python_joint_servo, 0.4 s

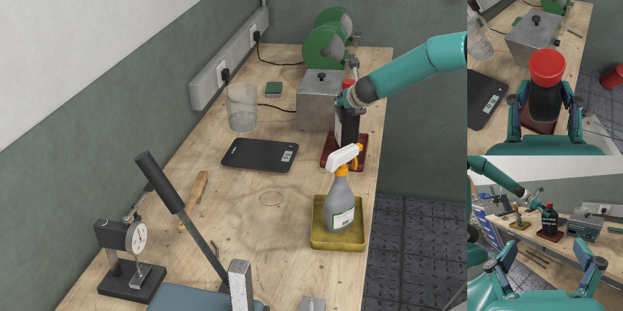R joints 10 11 124 72 74 45, 417 -70 262, 15 99 -7, 99 -15 0, 96. L joints 31 2 118 60 35 72, 502 341 182, 74 -35 -57, -43 -90 0, 56. Torso joints 541. Camera -501 1176 832, 77 -35 -53, -45 -89 -8
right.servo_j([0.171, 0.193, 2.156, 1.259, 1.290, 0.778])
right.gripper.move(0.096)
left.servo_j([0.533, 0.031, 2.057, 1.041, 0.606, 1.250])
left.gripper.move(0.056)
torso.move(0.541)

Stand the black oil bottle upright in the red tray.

left.servo_j([0.551, 0.062, 2.086, 1.120, 0.589, 1.144])
left.gripper.move(0.053)
